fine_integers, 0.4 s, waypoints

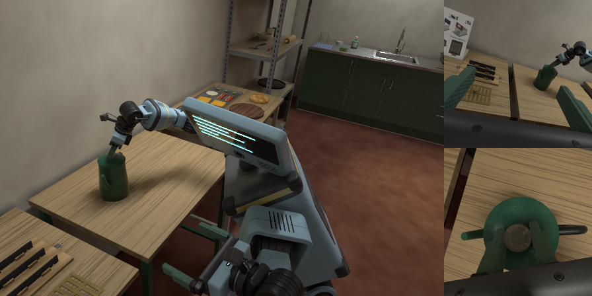R 684 -191 999, 43 5 -90, 10 -99 0, 31. L 302 425 1185, 84 -53 -11, -51 -84 16, 110. Base. Camera 265 888 1699, -2 -87 -50, -100 -3 9
68407,-19061,99894,-30332,-1557,-6869,3101,30199,42466,118467,20059,-4089,17068,11000,0,0,0

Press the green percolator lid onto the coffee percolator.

68674,-19152,99789,-30369,-1563,-6824,44,30432,42389,118463,20078,-4090,17054,11000,-3,-16,-1
